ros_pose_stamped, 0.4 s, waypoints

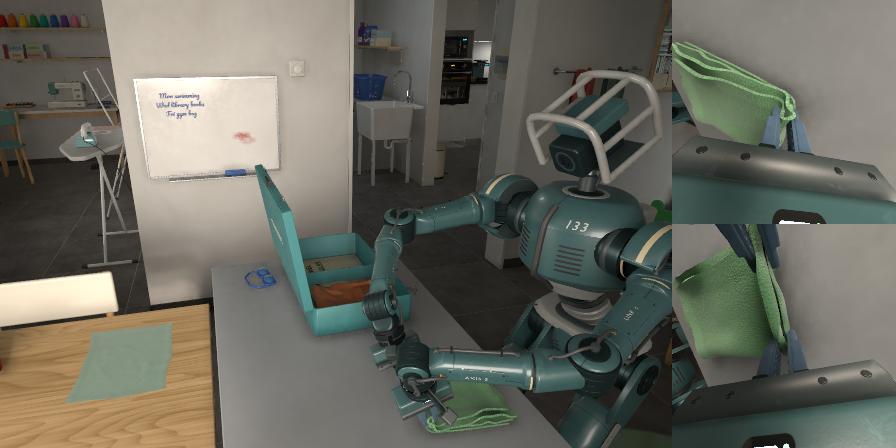R 490 -11 803, -24 33 -91, 92 -21 -32, 11. L 512 87 804, -36 -18 -92, 92 -21 -32, 11. Base. Camera 1034 718 1550, -41 -84 -36, -90 44 0
right_pose: {position: {x: 0.4900, y: -0.0107, z: 0.8030}, orientation: {x: -0.778, y: -0.593, z: -0.004, w: 0.207}}
right_gripper: {position: 0.0108}
left_pose: {position: {x: 0.5115, y: 0.0870, z: 0.8037}, orientation: {x: -0.751, y: -0.627, z: 0.199, w: 0.050}}
left_gripper: {position: 0.0106}
base: {forward: 0.0000, left: 0.0000, turn_left: 0.000}

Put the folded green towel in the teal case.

right_pose: {position: {x: 0.4889, y: -0.0106, z: 0.8054}, orientation: {x: -0.779, y: -0.593, z: -0.003, w: 0.202}}
right_gripper: {position: 0.0078}
left_pose: {position: {x: 0.5104, y: 0.0881, z: 0.8053}, orientation: {x: -0.752, y: -0.627, z: 0.198, w: 0.047}}
left_gripper: {position: 0.0076}
base: {forward: 0.0000, left: -0.0001, turn_left: 0.000}
